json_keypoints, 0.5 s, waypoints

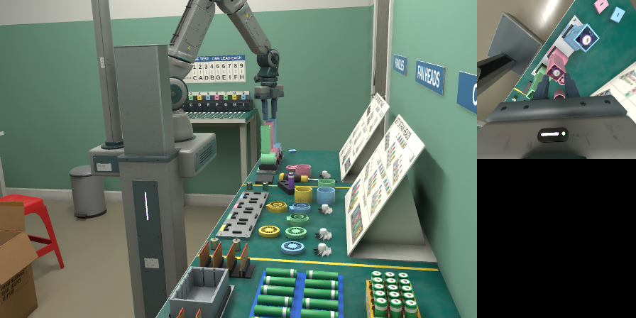R 346 -306 1000, -1 -1 -100, 70 -72 0, 30. Base. Camera -1434 -548 1285, 95 20 -24, 20 -98 -4
{"arm": {"points": [347.0, -305.0, 1120.5, 328.7, -288.2, 1000.5, 363.4, -323.7, 1000.5]}, "base": [0.0, 0.0, 0.000]}

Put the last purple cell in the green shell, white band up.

{"arm": {"points": [171.2, -362.6, 1132.2, 161.3, -340.2, 1012.1, 179.8, -386.3, 1012.3]}}
